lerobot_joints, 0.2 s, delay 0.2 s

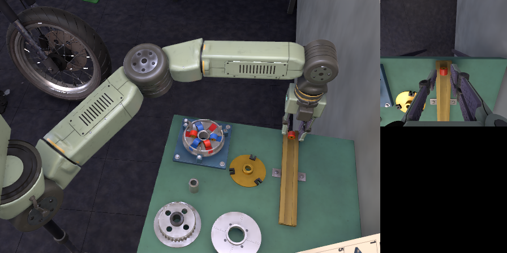R joints -41 106 94 59 74 95 -87, 860 125 906, 0 0 -100, 94 -35 0, 30. Torso joints 596. Base. Camera 509 -369 1694, 9 57 -82, 99 -17 -1
{"j1.pos": -41.4, "j2.pos": 106.0, "j3.pos": 93.9, "j4.pos": 59.2, "j5.pos": 74.3, "j6.pos": 95.0, "j7.pos": -87.3, "grip.pos": 25, "t1.pos": 595.7, "forward.pos": 0.0, "left.pos": 0.0, "turn_left.pos": 0.0}

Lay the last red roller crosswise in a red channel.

{"j1.pos": -41.7, "j2.pos": 105.2, "j3.pos": 94.4, "j4.pos": 60.1, "j5.pos": 74.7, "j6.pos": 94.0, "j7.pos": -87.7, "grip.pos": 13, "t1.pos": 595.8, "forward.pos": -0.1, "left.pos": 0.1, "turn_left.pos": 0.0}
